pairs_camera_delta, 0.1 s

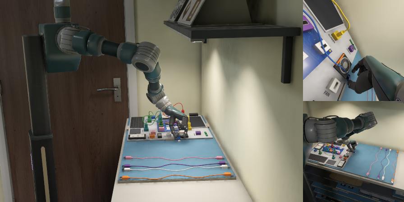R 133 160 1738, 4 98 -22, 100 -4 1, 13, tips 15 27 124, 15 67 125, 6 44 74, -10 40 66, -21 39 60. Camera 593, -3 -97 -23

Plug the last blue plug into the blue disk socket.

position x=+0 y=+7 z=+3 rotation rx=+0.4 ry=-0.1 rz=+0.4 grip=+1 thumb thumb_x=+0 thumb_y=+0 thumb_z=+0 index index_x=+0 index_y=-1 index_z=+0 middle middle_x=+0 middle_y=+0 middle_z=+0 ring ring_x=+0 ring_y=+0 ring_z=+0 little little_x=+0 little_y=+0 little_z=+0
